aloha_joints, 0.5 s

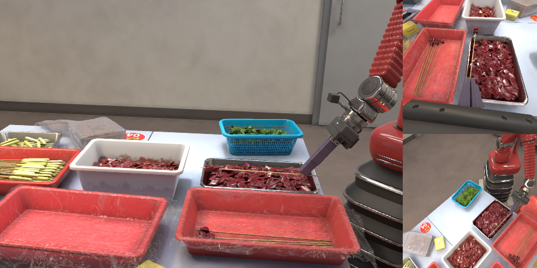R joints -11 30 109 -66 31 -65, 667 -6 106, 48 -39 -79, -72 -69 -10, 2. Camera 1655 701 613, -62 -72 -33, -76 65 2
[-0.190, 0.529, 1.910, -1.156, 0.539, -1.129, 0.01]

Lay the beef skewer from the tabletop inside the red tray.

[-0.320, 0.756, 1.498, -0.892, 0.780, -1.389, 0.00]
